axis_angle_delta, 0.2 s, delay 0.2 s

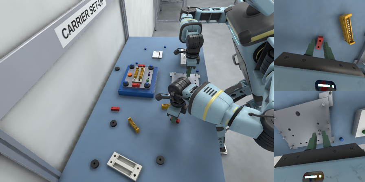R 379 83 55, 0 0 -100, 0 -100 0, 20. L 451 398 25, 0 0 -100, -36 -93 0, 30. Base. Camera 503 846 670, 19 -68 -71, -98 -18 -9

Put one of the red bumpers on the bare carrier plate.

right position: 0.0 0.0 0.9; rotation: -0.90 0.32 -0.29 0.1
left position: 0.0 0.0 -0.8; rotation: 0.18 -0.61 0.77 0.2
